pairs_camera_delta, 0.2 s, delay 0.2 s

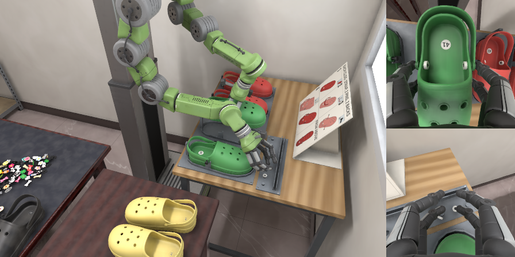R 290 139 1090, 61 78 11, -60 55 -58, 21, tips 19 -19 146, 18 19 147, -18 19 147, -18 -19 147. L 168 -95 1259, -23 56 80, 31 -74 60, 109, tips 19 53 150, 18 -72 145, -18 -63 144, -18 44 148. Base. Camera 898, -3 -75 -66

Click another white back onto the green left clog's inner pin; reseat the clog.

R: position x=+0 y=+16 z=-7 rotation rx=-0.2 ry=+0.8 rz=+2.9 grip=+1 index index_x=+0 index_y=+1 index_z=+0 middle middle_x=+0 middle_y=+1 middle_z=+0 ring ring_x=+0 ring_y=-1 ring_z=+0 | L: position x=-14 y=+14 z=-4 rotation rx=-1.9 ry=-1.5 rz=+1.8 grip=-15 thumb thumb_x=+0 thumb_y=-45 thumb_z=-7 index index_x=+0 index_y=+84 index_z=-11 middle middle_x=+0 middle_y=+81 middle_z=-25 ring ring_x=+0 ring_y=-63 ring_z=-29 | base forward=+0 left=+0 turn_left=+0.0
